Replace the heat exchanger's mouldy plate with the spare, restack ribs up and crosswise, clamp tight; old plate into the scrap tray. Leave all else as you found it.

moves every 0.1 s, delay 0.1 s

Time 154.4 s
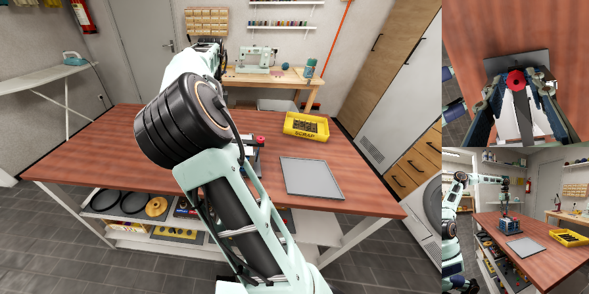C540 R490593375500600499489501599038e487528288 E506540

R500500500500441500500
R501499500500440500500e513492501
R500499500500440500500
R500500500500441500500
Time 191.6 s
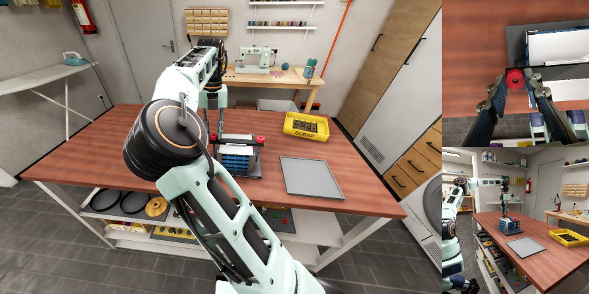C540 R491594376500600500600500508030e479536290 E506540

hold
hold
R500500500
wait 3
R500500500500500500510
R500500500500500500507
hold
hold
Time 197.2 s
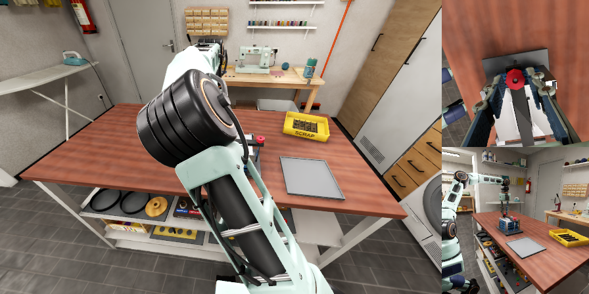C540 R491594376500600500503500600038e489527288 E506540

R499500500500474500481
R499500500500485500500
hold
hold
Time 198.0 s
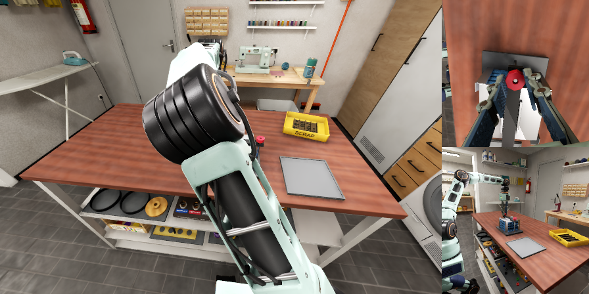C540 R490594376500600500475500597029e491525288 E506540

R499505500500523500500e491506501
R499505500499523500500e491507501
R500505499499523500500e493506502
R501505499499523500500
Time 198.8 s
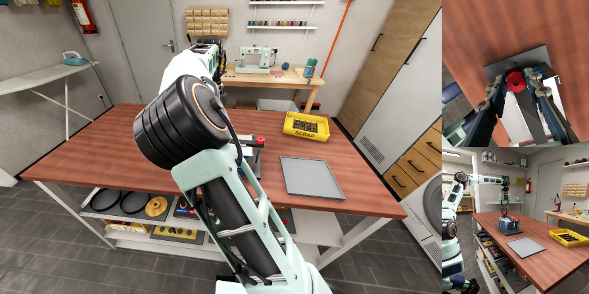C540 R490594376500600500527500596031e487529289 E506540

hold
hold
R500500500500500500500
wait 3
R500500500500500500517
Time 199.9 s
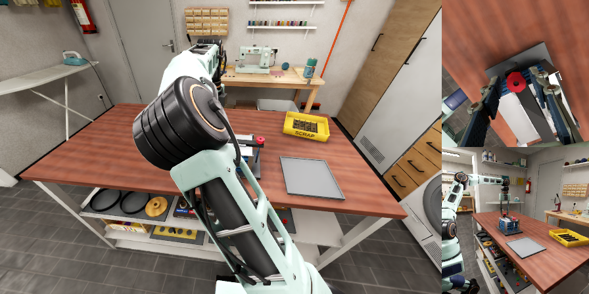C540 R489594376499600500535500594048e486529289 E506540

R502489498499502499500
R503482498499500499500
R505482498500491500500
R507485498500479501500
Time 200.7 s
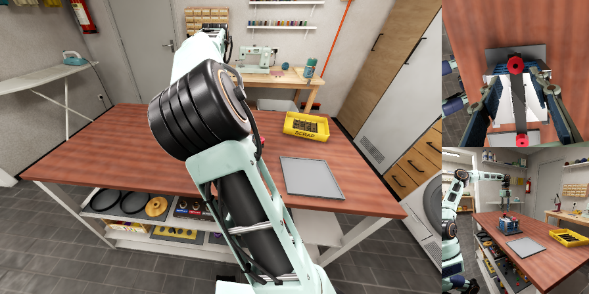C540 R495586375500600499488501599048e494524288 E506540

R516500498500449500500e516490497
R517500498500449500500e518490497
R516500498500450500500e517491496
R516500497500450500500e516491496
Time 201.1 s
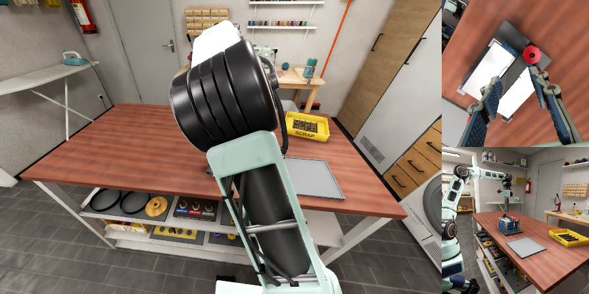C540 R502586374500600499423500563048e501519287 E506540

R516500497500450500500e516492496
R516500497500450500500
R516500497500449500500
R516500498501449500500
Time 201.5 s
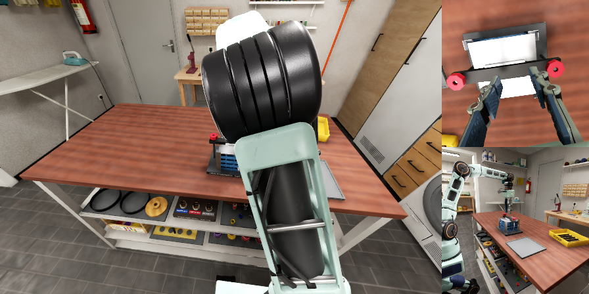C540 R509586373500600499400500493048e508516285 E506540

R516500497501450500500
R517500497500449499500
R517499498500449499500e511497498
R516500498500449500500e510497498
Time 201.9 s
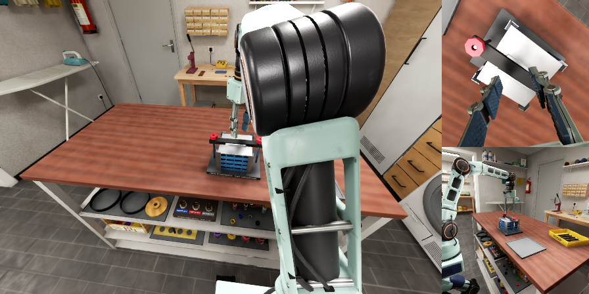C540 R517586371500600500441500419048e516513284 E506540

R516500497500449500500e511497498
R516500497500449500500
R516500497500450500500
R517500497500450500500
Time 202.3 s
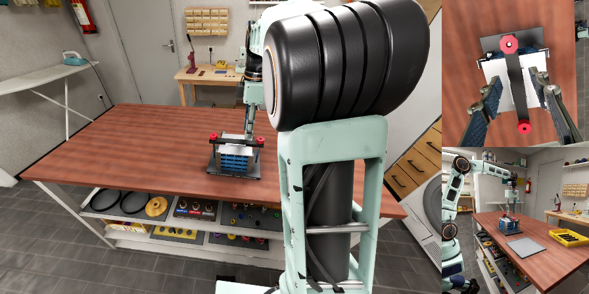C540 R523586370500600500504500400048e520511283 E506540

R516500497500449500500
R516500498501449500500
R515500498501452500500
R514500498500457499500
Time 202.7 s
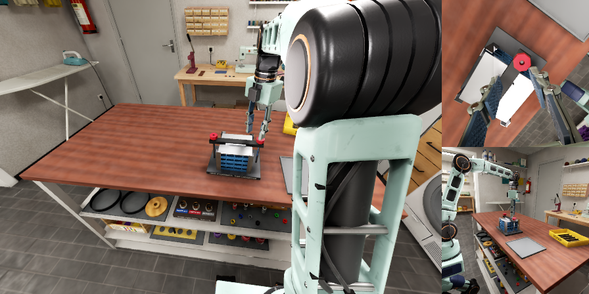C540 R530586369499600500572500431048e526510282 E506540

R511500498500466499500
R507500499500478500500
R503500499500489500500
R500500500
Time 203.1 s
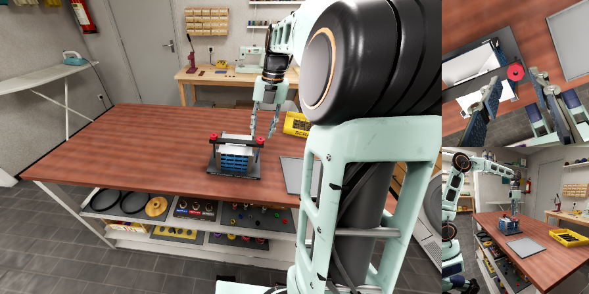C540 R535586369500600500597500477048e529510281 E506540

hold
hold
R500509502
R500517503
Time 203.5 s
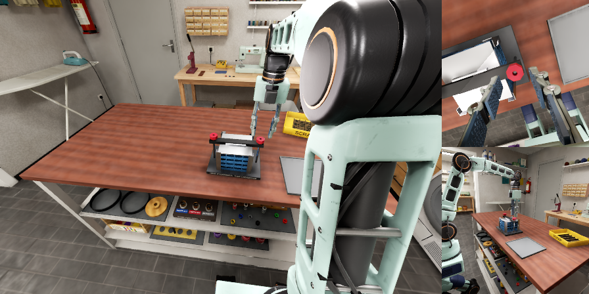C540 R535585368500600500598500478048e529510281 E506540

R500519502
R500515500500501500472
R501508500
R500502500500500500500
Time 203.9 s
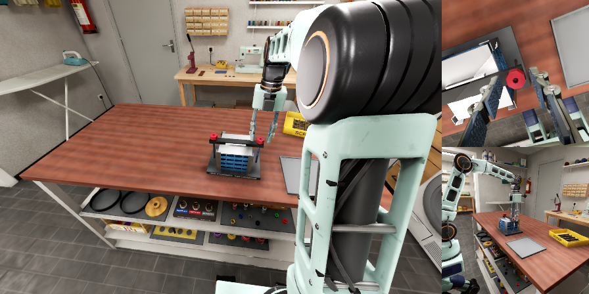C540 R535593369500600499597500478048e528510283 E506540

R500500500
hold
hold
R500500500500504500500
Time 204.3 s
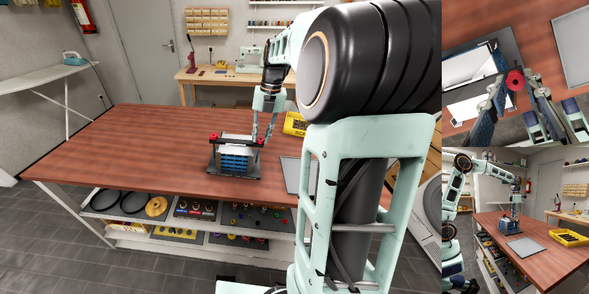C540 R535593369500600499597500478029e528510283 E506540

R500500500500525500500
R500500500500547500500
R500500500500557500500
R500500500500559500500
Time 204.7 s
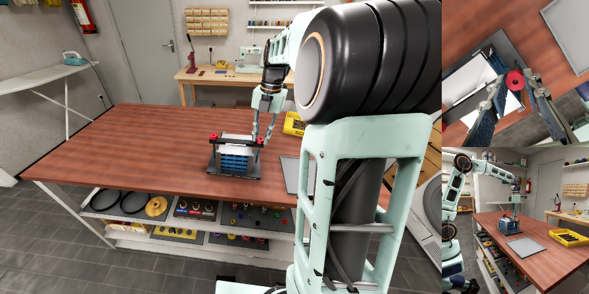C540 R536593369500600499583500445029e528510283 E506540

R500500501500559500500
R500500501500559500500
R500500501500559500500
R499500501500560500500e490502502
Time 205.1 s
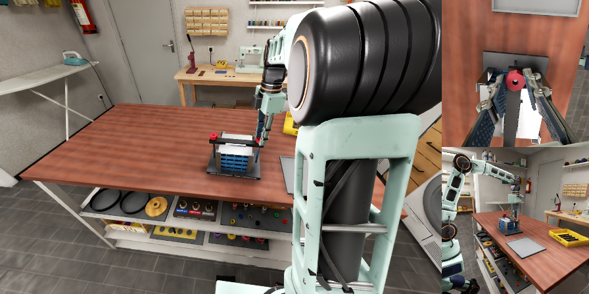C540 R536593369500600500498500400029e525511283 E506540

R500500501500560500500
R500500502500560500500
R500500502500560500500
R500500502500559500500e488503503
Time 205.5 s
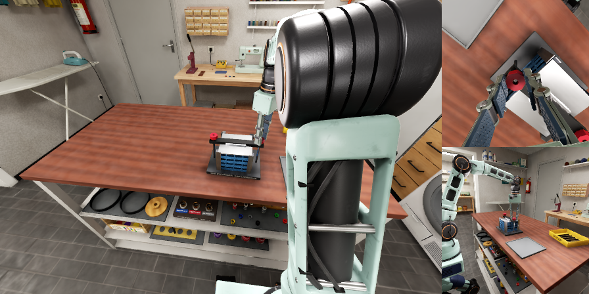C540 R536593369500600500420500440029e521512283 E506540

R500500502500559500500
R500500502500559500500
R500500502500560500500
R501500502500560500500e486505504
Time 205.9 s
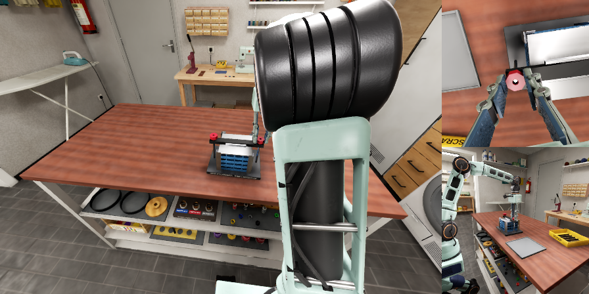C540 R535593369501600499401501513029e517513284 E506540

R501500502500560500500
R501500501500560500500
R501500501500560500500e483508506
R501500501500560500500
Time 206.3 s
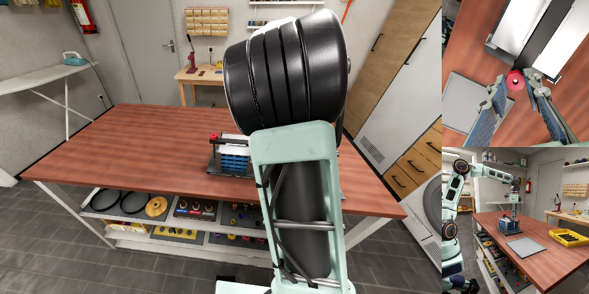C540 R535594369500600499449501586029e511515285 E506540

R501500501500559500500
R501500501500559500500e482511507
R501500500500560500500
R501500500500560500500
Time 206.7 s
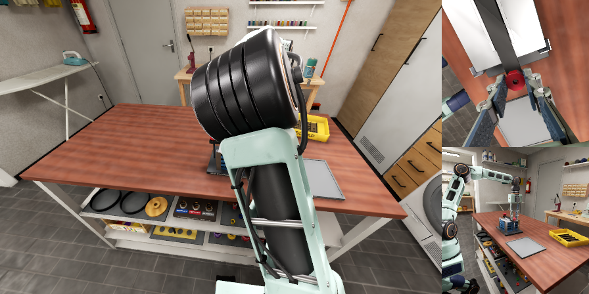C540 R535593369500600499535501594029e504519288 E506540

R501500500500559500500e480516510
R501500500500560500500
R501500500500559500500
R501500500500555500500
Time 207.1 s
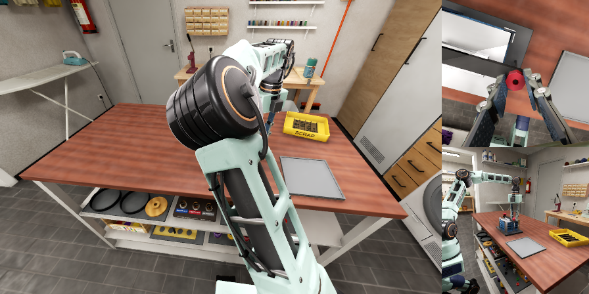C540 R536593369500600500598500520029e493527293 E506540

R500500500500534500500
R500500500500512500500
R500500500500502500500
hold
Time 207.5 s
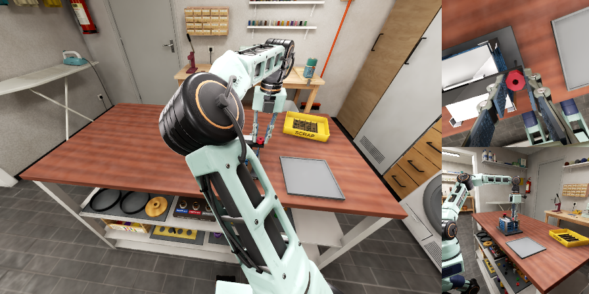C540 R536593369500600500598500479029e491529294 E506540

R500500500500500500510
R500500500500500500509
hold
hold
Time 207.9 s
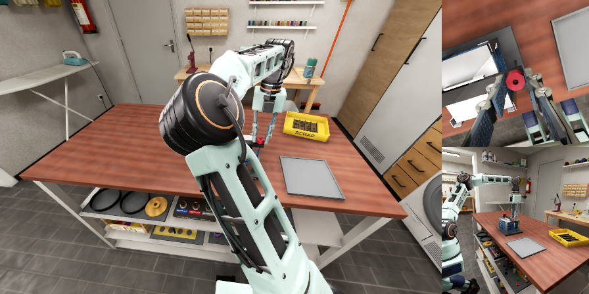C540 R536593369500600500598500478038e491529294 E506540

R500500500500496500500
R500500500500477500500e505494497
R500500500500456500500
R500500500500446501500
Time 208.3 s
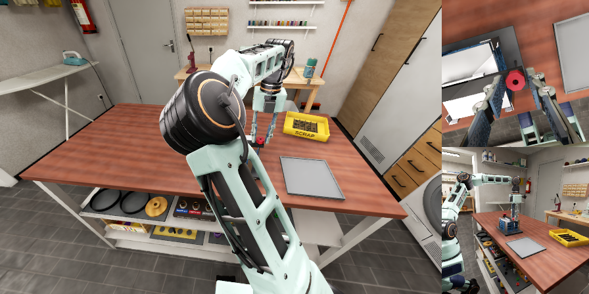C540 R536593369500600500600500493038e492528294 E506540

R500500500500445500500
R500500500500444500500e516487491
R500500499500445500500
R501499500500445500500
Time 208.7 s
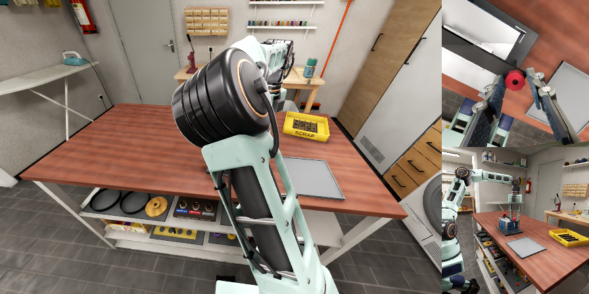C540 R535594369500600499573501568038e499522290 E506540

R500499500500445500500
R499500500500444500500e516491494
R500500500500445501500
R500500500500445501500
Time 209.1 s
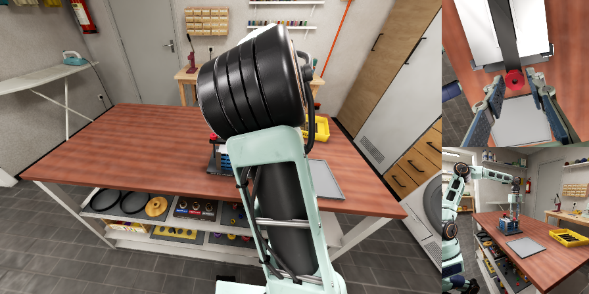C540 R536593369501600499498501600038e507517287 E506540

R500499500501444500500
R500500500501444500500e511494496
R500500500500444500500
R500500500500445500500
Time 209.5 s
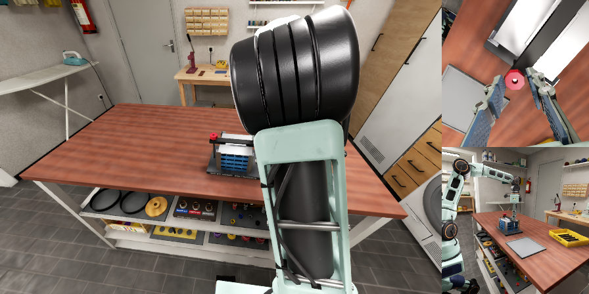C540 R536593369500600500424500565038e514514285 E506540

R500500500500445500500
R500500500500445500500
R500500501500445500500
R500499500500445500500
